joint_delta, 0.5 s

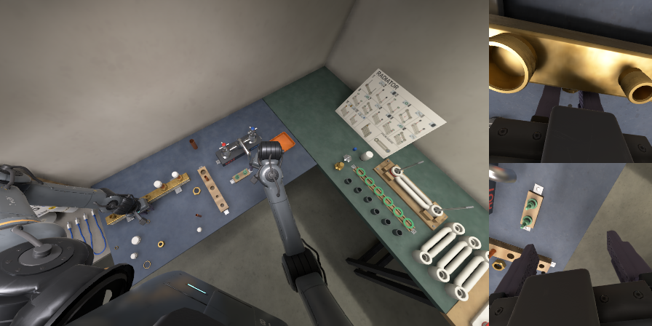R joints 19 -9 -37 84 17 -106 22, 462 33 231, 0 0 -100, 0 -100 0, 94. L joints 28 77 -112 89 -7 -10 150, 107 533 14, 0 0 -100, 81 -58 0, 28. Torso joints 638. Base. Head 22 69. Camera 212 21 945, 34 14 -93, 37 -93 0

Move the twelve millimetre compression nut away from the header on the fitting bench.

L514552512561477487486472 B500500500 E501500
